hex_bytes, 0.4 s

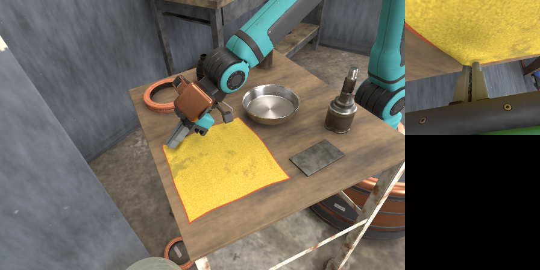R -141 464 469, -68 67 -29, 40 1 -92, 2. Camera 1297, -9 69 72, 99 13 0

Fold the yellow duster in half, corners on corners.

761A16628A268885EBFFF
